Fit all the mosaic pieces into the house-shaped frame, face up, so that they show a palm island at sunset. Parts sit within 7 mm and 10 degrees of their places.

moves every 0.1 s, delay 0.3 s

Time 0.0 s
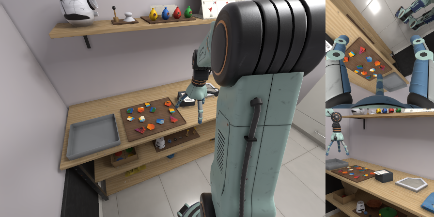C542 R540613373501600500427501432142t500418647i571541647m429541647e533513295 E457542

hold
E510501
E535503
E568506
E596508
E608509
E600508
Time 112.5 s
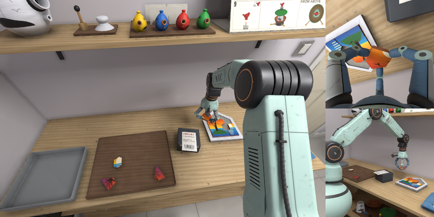C545 R568648381504600499430503571048t500467635i527515633m473516633e557541307 E492545

R553512513499468499500
R545519512499472499500
R536525510500477499500
R523527506500485499500
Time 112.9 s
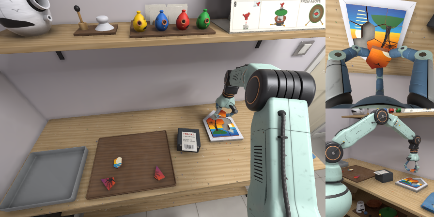C545 R592650387505600499404505529048t500467635i527515633m473516633e568548311 E492545

R513526503500492499500
R505521502
R501514500500499500500
R499507500
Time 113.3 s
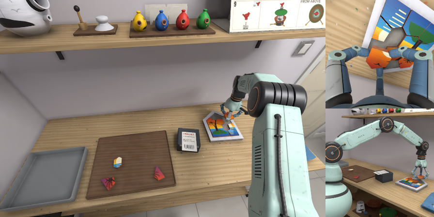C545 R606661390506600499400506499048t500467635i527515633m473516633e577560316 E492545

Rt500504498m503497499
hold
hold
hold
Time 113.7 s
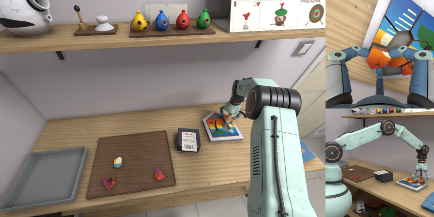C545 R607666391506600499400506497048t500467635i527515633m473516633e578565318 E492545

R501501500
R501503499
R501505499501501500500
R501505499
R500505499500500500500
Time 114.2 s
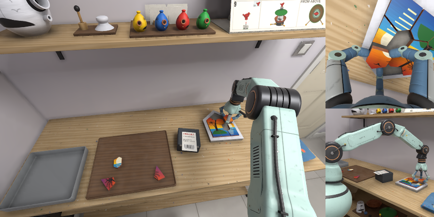C545 R607666391506600500400506498048t500467635i527515633m473515633e578565318 E492545

R500505500
R500505501
R500505500
R500504500
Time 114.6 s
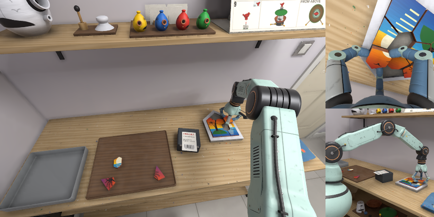C545 R607668390506600500400506498048t500467635i527515633m473515633e578565318 E492545

R501502500
R501501500
hold
hold
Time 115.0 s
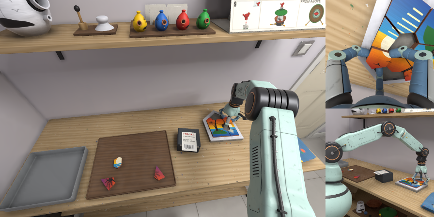C545 R607671390506600500400506498048t500467635i527515633m473515633e578567319 E492545

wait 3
R500499500t500502499i498498499m502499499
R500497500t500500499i499500500m501500500
R500492500t500498503i502501501m498501503
R500486500
R498478499t500499502
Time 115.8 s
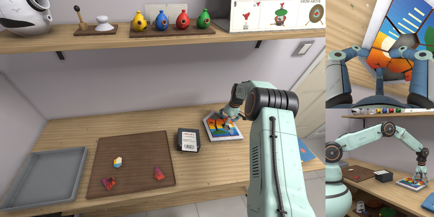C545 R607671390506600500400506498048t500467635i527516633m473516633e578567319 E492545

R494472497t500501498m501499499
R483468493m501500498
R472469489500499500500
R459475484
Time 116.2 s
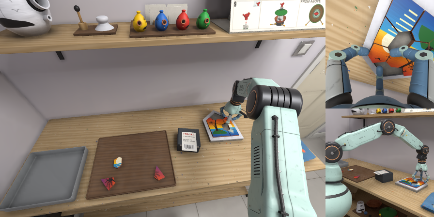C545 R607665390506600500400506498052t500465637i529516634m471517636e578563317 E492545

R448483479499498501500
R441491476499498501500
R439497475499498501500
R439500475
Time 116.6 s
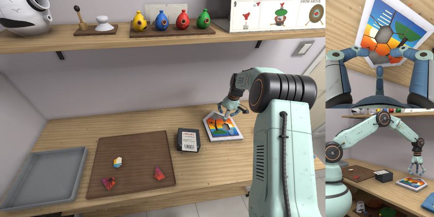C545 R596652386506600501400506497051t500466635i529516634m472516634e571550312 E492545

R439500475499498501500
R438500474499498501500
R437500474499498502500
R439500475
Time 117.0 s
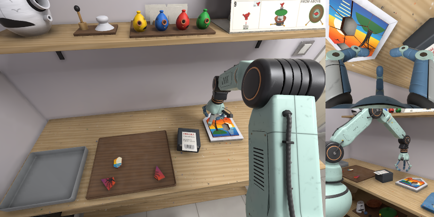C545 R569650375505600501400505494051t500466635i529516634m472517634e558538304 E492545

R439499475500498501500
R439500475500498501500
R439500475499498501500
R439500475499498501500
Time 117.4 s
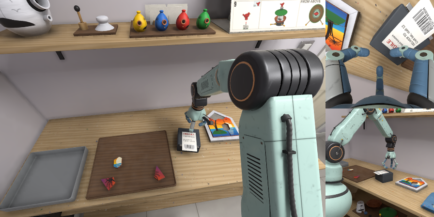C545 R542650364504600500400504492051t500466635i529516634m472517634e547532298 E492545

R438500474500498502500
R438500475500498502500
R438500475
R438500475499498501500
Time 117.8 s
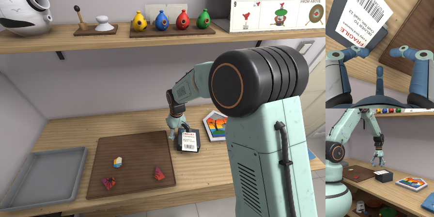C545 R516650353504600500401504489051t500466635i529516634m472517634e536529293 E492545

R438500475
R439501474500498502500
R439501475500498502500
R439504475499498501500
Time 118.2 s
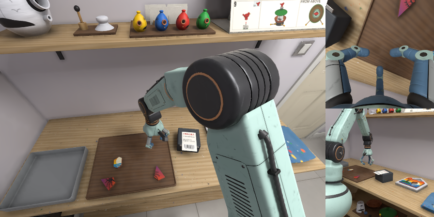C545 R489650342503600500401503486051t500466635i529516634m472517634e524530289 E492545

R442509476499498501500
R449516479500498502500
R460520484
R475522490500499501500
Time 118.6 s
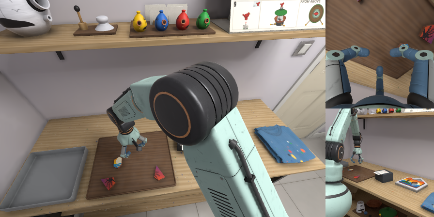C545 R462651331502600500401502483051t500466635i529516634m472517634e511534286 E492545

R487522495
R494518498
R498512499
R500506500
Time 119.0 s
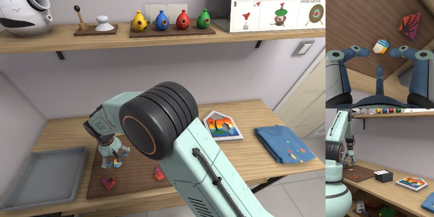C545 R444659323501600500402501481051t500466635i529516634m472517634e500543285 E492545

hold
hold
hold
hold
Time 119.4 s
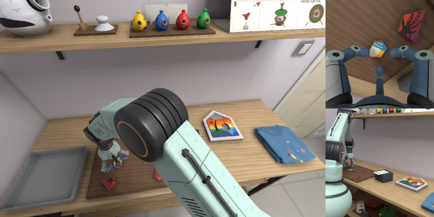C545 R442664322500600500402500481051t500466635i529516634m472517634e497546286 E492545

R501503500
R501506500
R501511500
R501514500
R501514500
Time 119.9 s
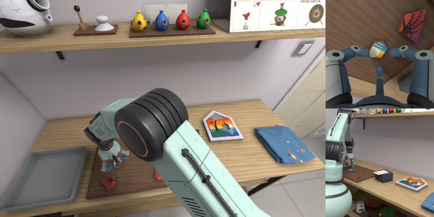C545 R443665323500600500402500481051t500466635i529516634m472517634e497546286 E492545

R500512500
R500509500
R500505500
R500502500
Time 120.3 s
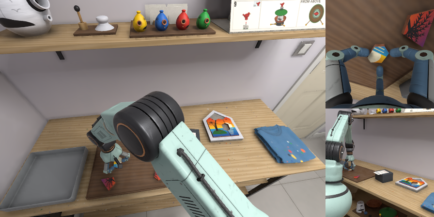C545 R443671323500600500402500481051t500466635i529516634m472517634e496549287 E492545

hold
Rt500505498i495498499m504498499
hold
Ri496498499
Ri495497499m505497499
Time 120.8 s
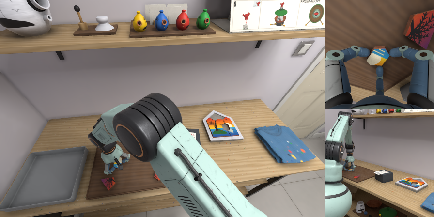C545 R443673323500600500402500481051t500466635i529516634m472517634e495551288 E492545

Rt500496501i499499499m505497499
Rt500498500i497498498m503498498
Rt500501500i495497497m505497497
hold
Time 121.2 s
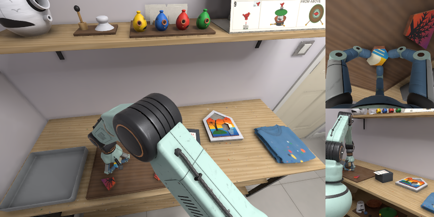C545 R443673323500600500402500481042t500471633i524514633m476514633e495551288 E492545

Rt500503498i495497498
Rt500503498i494497498m505497498
Rt500504498i493496497m506497497
Ri492496497m507497497
Rt500505498i492496496m508496496
Rt500506498i491495496m509496496
Rt500506497i490495495m510495495
R500497500
R500490500
R501480500
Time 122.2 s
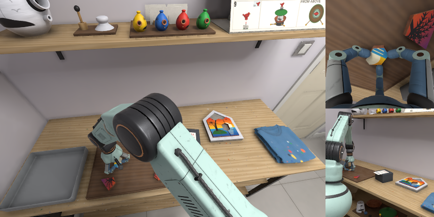C545 R443673323500600500402500481041t500469633i524513632m477513632e495551288 E492545

R503470501
R510464504
R521463508500501500500
R533467512
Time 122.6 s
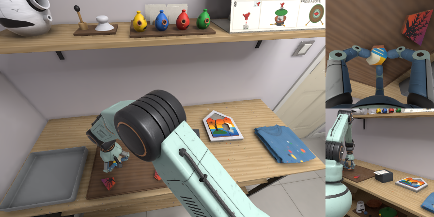C545 R443667323500600500402500481041t500469633i524513632m477513632e497548287 E492545

R545476516
R553485519499501500500
R557494520
R558499521500502499500
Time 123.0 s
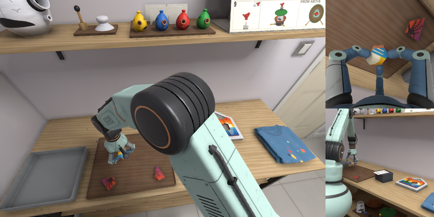C545 R454652327499600501402500482041t500469633i524513632m477513632e506537285 E492545

R558500521
R558500521
R559500521500501499500
R558500520
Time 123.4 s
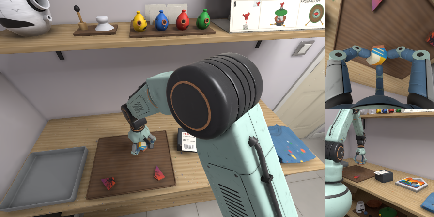C545 R479650335499600500401499484041t500469633i524513632m477513632e520530286 E492545

R558500520500502499500
R558500521
R559499522501501500500
R559500521501501500500
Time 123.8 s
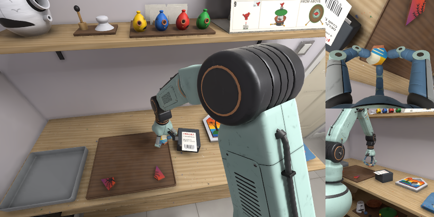C545 R505650344500600499401500485041t500469633i524513632m477513632e531527289 E492545

R559500520500501499500
R559500521500501499500
R559500521501501499500
R559500521500502499500
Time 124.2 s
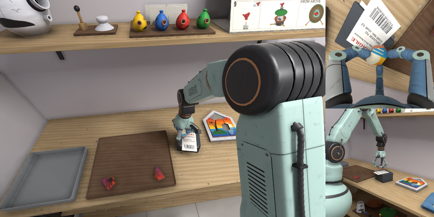C545 R530650353499600500401499487041t500469633i524513632m477513632e542527292 E492545

R558500521t500506498i489496495m510496495
R559500521
R558500521501501499500
R558503520501502499500
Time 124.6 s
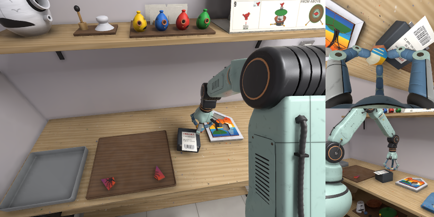C545 R556649362499600500401499489041t500469633i524513632m477513632e552530297 E492545

R557507520
R552513519500501500500
R543520515
R532524511501501499500
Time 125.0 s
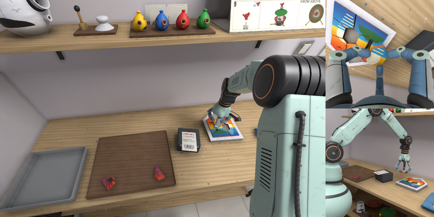C545 R581650371500600500400500491040t500469633i524513632m477513632e563536302 E492545

R518524507
R508520503
R503515501
R501509500
